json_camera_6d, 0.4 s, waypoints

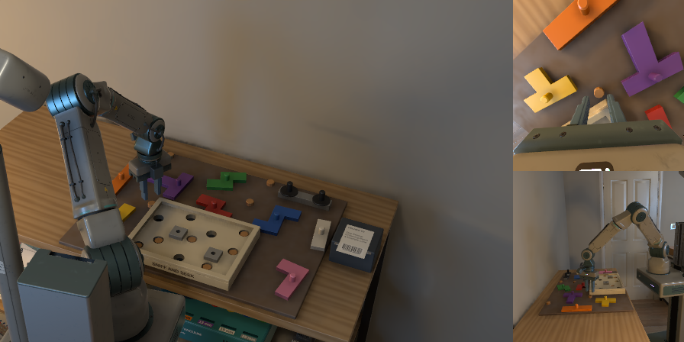R -301 61 2074, -6 80 59, 77 -34 53, 32. Base. Camera 1363, 6 -80 -59
{"arm": {"position": [-0.301, 0.061, 2.074], "rotation": [-0.630, -0.490, 0.603, 0.775, -0.341, 0.532], "gripper": 0.032}, "base": [0.000, 0.000, 0.000]}

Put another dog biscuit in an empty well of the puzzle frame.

{"arm": {"position": [-0.301, 0.064, 2.076], "rotation": [-0.630, -0.488, 0.604, 0.775, -0.343, 0.532], "gripper": 0.032}, "base": [0.000, 0.000, 0.000]}
